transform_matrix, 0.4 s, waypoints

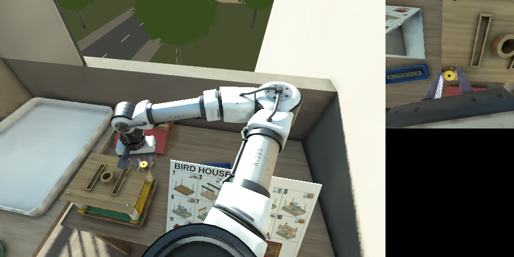R 572 210 174, 0 0 -100, -19 98 0, 33. Base. Camera 250 7 717, 68 6 -73, 9 -100 0
matrix: -0.981 -0.194 0.004 0.572 -0.194 0.981 0.003 0.210 -0.005 0.002 -1.000 0.174; gripper: 0.033
base: 0.000 0.000 0.000

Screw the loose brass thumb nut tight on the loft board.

matrix: -0.483 -0.876 0.005 0.572 -0.876 0.483 0.000 0.210 -0.002 -0.005 -1.000 0.174; gripper: 0.017
